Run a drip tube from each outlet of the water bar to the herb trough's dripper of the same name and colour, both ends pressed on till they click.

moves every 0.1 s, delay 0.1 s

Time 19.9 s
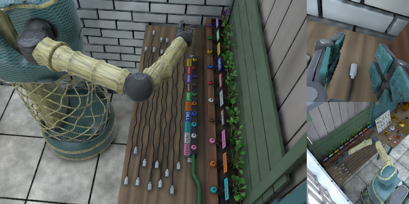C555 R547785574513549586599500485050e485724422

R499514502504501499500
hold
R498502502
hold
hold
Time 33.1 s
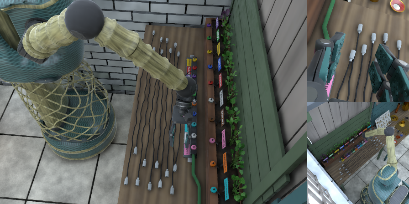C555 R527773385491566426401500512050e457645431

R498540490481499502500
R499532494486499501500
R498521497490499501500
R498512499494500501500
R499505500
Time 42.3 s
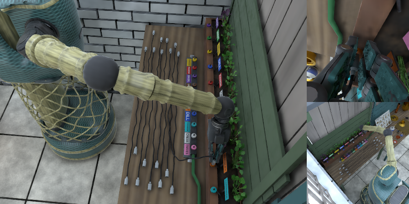C555 R564778376496588453600500491012e457675401

hold
R501497501
R501498501498500500514
hold
hold
hold
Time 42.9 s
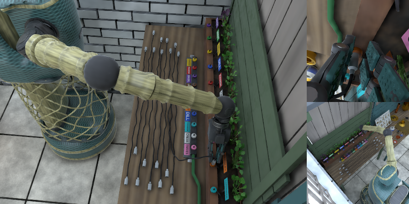C555 R565778376495588453600500491027e458675402

hold
R499496503
R499491505500500500510
R499482508501501500500
R498475510501504499523
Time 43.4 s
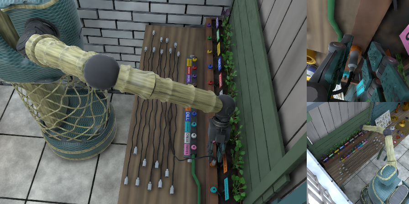C555 R565775377495588453600501491031e457673402

R497469509503510499500
R495466505505516499500
R493469499507523498500
R489475494509529497500
R487481490509531495500
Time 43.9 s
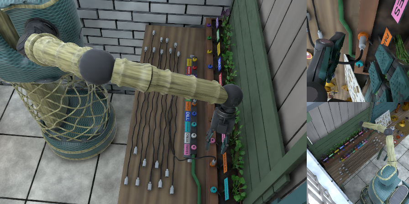C555 R563758379486592464593500462050e454670402

R485487489509532494500
R483492489509532493500e487504485
R482495488508532491500
R481496488506532490500
R479497489505532490500
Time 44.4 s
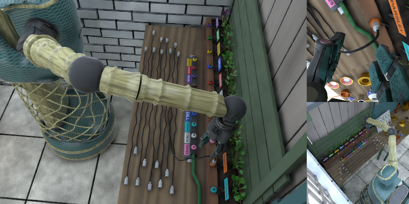C555 R554753372485598490554500416050e443669391

R479497489504532489500
R479496490503531489500
R478496491501531488500
R478497492499532488500e461491485
R477498493498532488500e464488490
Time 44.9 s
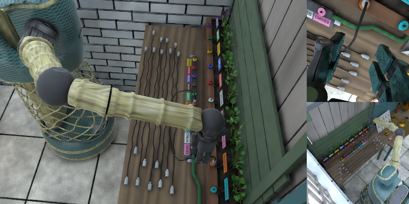C555 R545752366503600500502500400050e425667381

R478500493497531488500e466487493
R480504493495531487500
R481509493493531487500
R482512495491529488500
R484512496489528489500
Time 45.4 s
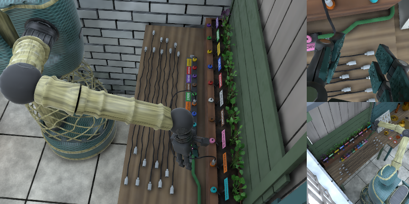C555 R533753362523596485445500417050e406657378

R485512496488528490500
R486513497488527492500
R488514497487527493500
R489515496486527494500e558481555
R490517497485527495500e563494554
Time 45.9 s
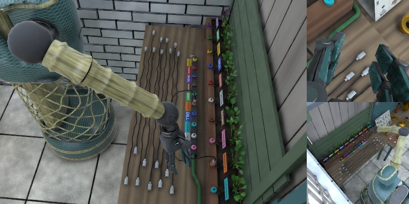C555 R525762358522583449408500460050e424635407

R491522498483526497500
R494529498481522498500
R497537498480518499500
R499540499480514500500
R500540500482510501500
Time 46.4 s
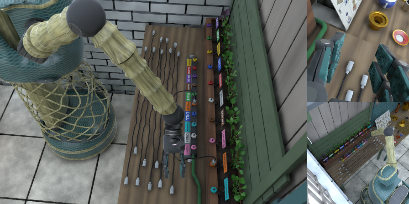C555 R522775356501563423400500498050e452642428

R500534501485507501500
R499524501489505501500
R499514502493503500500
R499506502
hold
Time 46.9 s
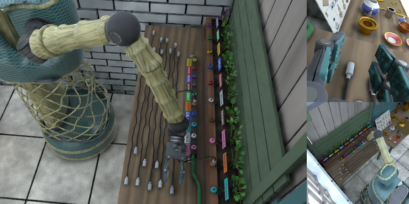C555 R522791356490542410401500511050e475663439

hold
hold
R499505498500500500477
R499511496501500500500
R498518493
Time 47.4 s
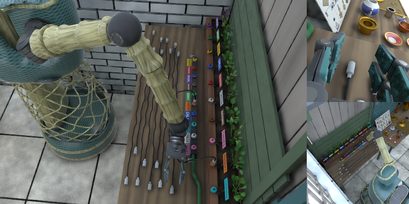C555 R522792356490542410401500511049e475664438

R498521492501500500500
R499519494e507518494
R499514498501499500500e506514497
R499509500
R498505500
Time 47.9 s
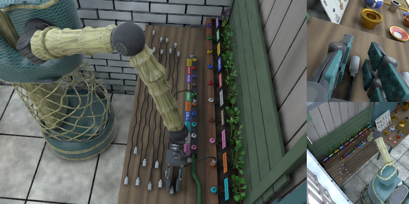C555 R522803352490544411401499511027e478672435

hold
hold
R500500501500500500473
hold
R499500501
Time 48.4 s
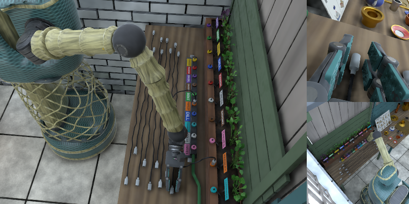C555 R522804352490544411401499511021e478672435

hold
hold
hold
R499495502499500500500
R499489503
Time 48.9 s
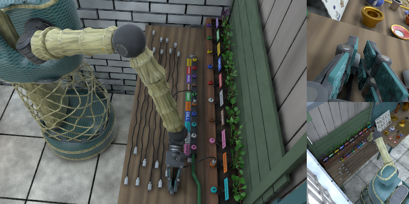C555 R522803352490544411401499510012e478672435

R500481505
R499473507501499500500
R498465509505495500500
R498459511509491499500e468454496
R498458513514488500500e464448505
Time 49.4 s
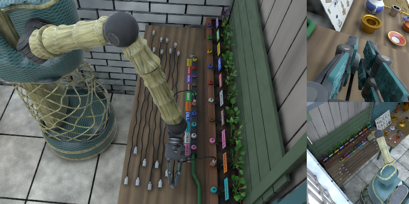C555 R522787356497550414400500503012e468655436

R498459514518485501500e460448506
R498460513519484502500e448451488
R498461512520484503500e435460465
R499464511520483504500
R501469512519482505500
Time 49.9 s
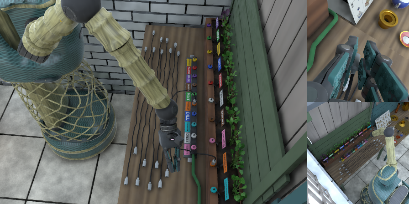C555 R521765363517577439404499472012e437630427

R503473514517481506500
R506478517516478508500
R508483519516475509500
R510488519515473510500
R511492521513472510500
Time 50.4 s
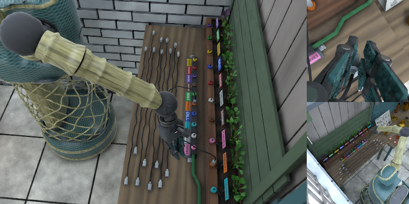C555 R525753372523593473425499434012e407638395

R512493523511472512500
R512492524510473513500
R512493524509473514500
R512494524507472514500
R511495525505472514500
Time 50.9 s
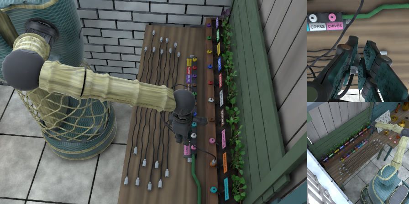C555 R532749384506600497470499405012e413653384

R511496527503472514500
R510498529502471512500
R508501529500471510500
R506502529499470509500e531501518
R506503529498470508500e529500519
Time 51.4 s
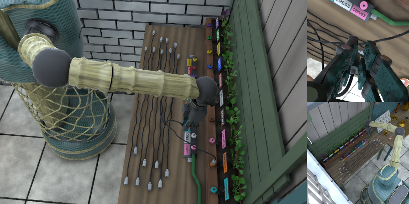C555 R537748399485599496525500403012e430655392

R505504530497470507500e526500519
R505505530497470507500
R505509527496470507500
R507515522495471506500
R510527517494471505500
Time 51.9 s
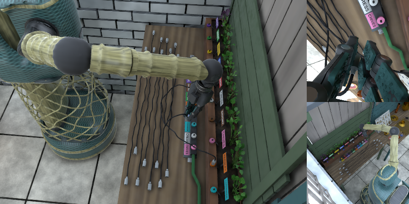C555 R541753413479595478574500433012e442655402

R512536511494471504500
R512543506495473503500
R512544503495474502500
R507539502496477500500
R503531502498480499500
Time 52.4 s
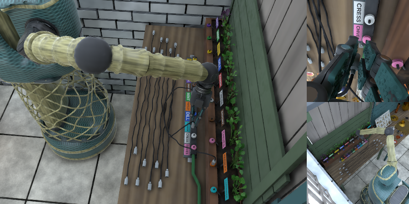C555 R547775417490591460597501477012e454662407

R500520501499486499500
R498512500500492500500
R498505501
R498501501500499500500
hold
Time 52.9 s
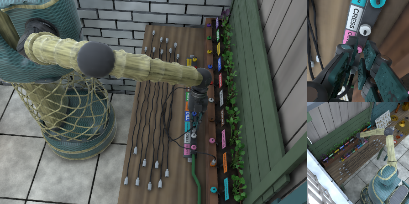C555 R548782417496591458600501492012e454664406

hold
R500504502
R501510504499500500500e510504507
R503516506498500500500
R504520507498500499500
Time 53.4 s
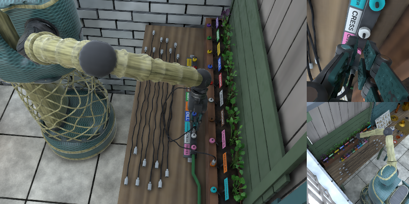C555 R548785418496590457600501492012e456664407

R503520506498500499500
R502516504
R500512503499500500500
R499509502
R499509501501500500500
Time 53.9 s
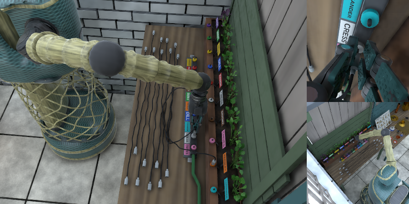C555 R550794420496589455600500492012e462669411

R498510500502500500500
R498514499503500500500
R498518498503500500500
R498520498504500500500
R497522498
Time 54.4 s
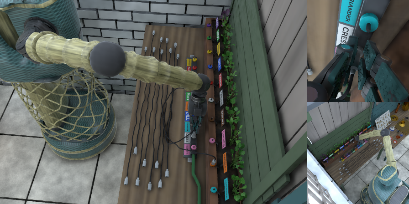C555 R550796420497589455600499492012e463670411

hold
R497515498
R498509499503500501500
R498503500501500501500
R498499501500500501500
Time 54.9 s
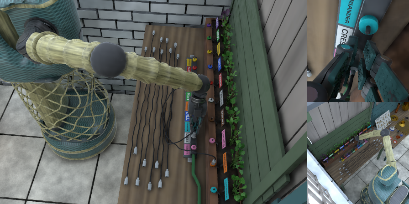C555 R550797420497589455600499492012e463671411

R499496501
R499496501499500500500
hold
hold
R499497501
R499498501499500500514
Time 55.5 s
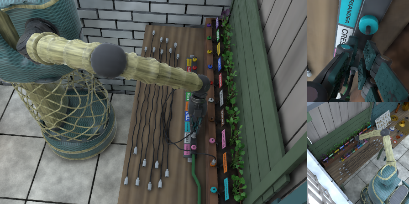C555 R550797420497590456600500492012e463670411

hold
hold
hold
hold
R499496503
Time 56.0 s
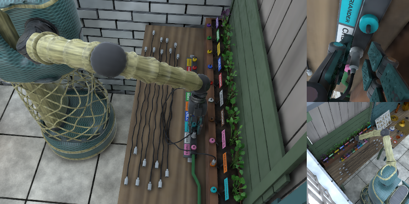C555 R550796420497589455600500492027e463670411

R499489506
R500478511
R500469515500500500515
R500459519501500500500
R498453522502500500523
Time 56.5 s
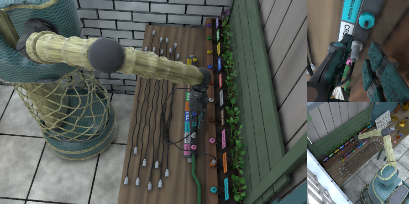C555 R550785425497589455600499492033e460663413

R497448525505501500500
R496448527507501500500
R494454533510501500500
R492463540513501499500
R491476549516501499500
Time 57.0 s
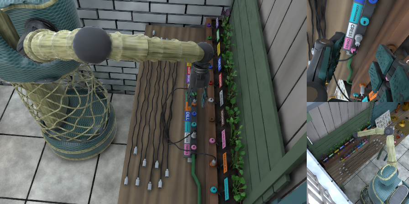C555 R548758440497595468600500491050e450653410

R489486555518501499500e495503492
R489493559518501498500
R488496561519501498500
R488498561520500498500
R489501560521500498500
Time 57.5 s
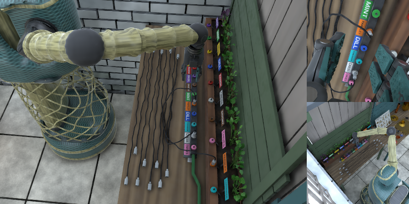C555 R543752468500600496600500490050e447654407

R491506560521501498500
R493511560521501498500e510524490
R494516559522501498500e513529490
R495520558523501498500e515536488
R495524558523501497500e517542488
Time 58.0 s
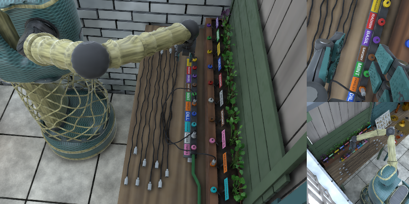C555 R538756503504593537599500489050e453667402

R495525557523501497500e519546490
R496528552523500497500e519554489
R497531546523501497500e518560489
R498533534521501497500e514559490
R498533525518501498500
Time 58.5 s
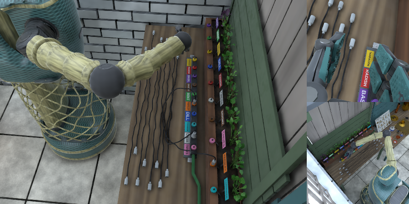C555 R536770531508570571599500489050e463692399

R499533521516500498500
R500533517515500498500e503570488
R500534514514501498500e501565492
R499529511512501498500
R499521508508501498500e494553493
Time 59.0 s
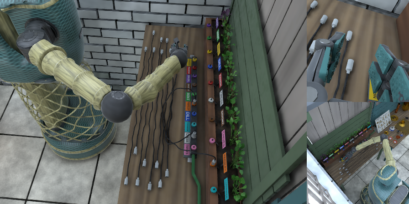C555 R536785540510550586599500489050e466718396

R499513504505501499500
R499505502
hold
hold
hold
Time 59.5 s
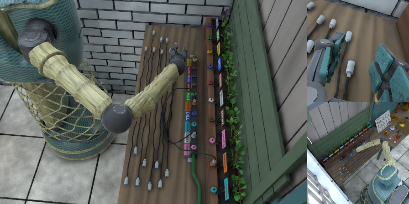C555 R536791541511542590599500488050e465733394

hold
R500506504500500500473
R500511506e503514505
R501518508499500500500e503521506
R502522508
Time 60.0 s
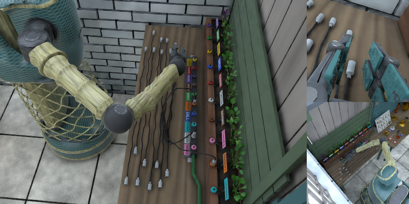C555 R537796543511543590599500488023e466738396

R501520507
R499515505
R499510503
R500505502
R499503501
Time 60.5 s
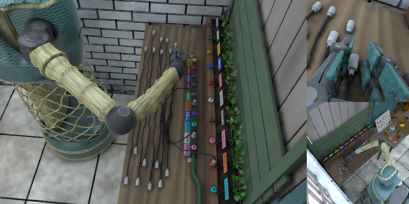C555 R537802545511543590599500488023e467743398

R499503501500500500477
hold
hold
hold
hold
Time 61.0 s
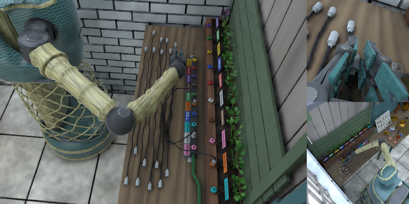C555 R537802545511542590599501488012e467744398

hold
R500498500
R500493499
R499483497499501500500
R498474495498502500500
R497465491494504501500e496459491
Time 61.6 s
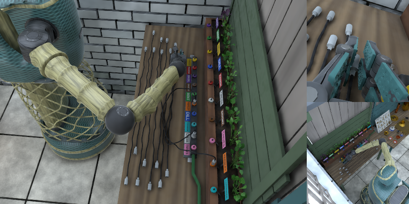C555 R537797544512543589599500487012e466740397

R497461488491507502500e494446491
R496465488490508502500e495440496
R497473491489508502500e498440504
R498478492489508503500e497442507
R498478491489509504500e494445507
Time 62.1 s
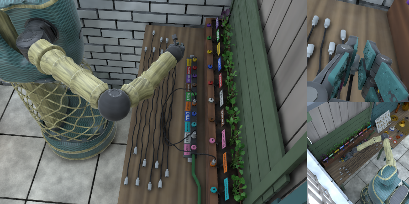C555 R536778537523559578596500472012e464704396

R497473489488510505500e492444510
R497470487486512506500e490446511
R498469486485514506500e489457509
R498467483483517508500e489456513
R499466478482520511500e488449520
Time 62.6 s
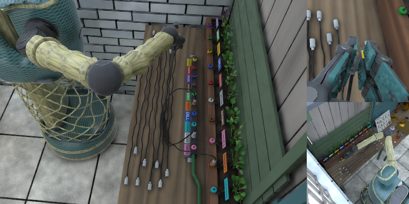C555 R535764530531577557588500452012e460681400

R501470475483523512500
R503478474485525513500
R505485471488526514500
R506490469490526514500
R506492468491527514500
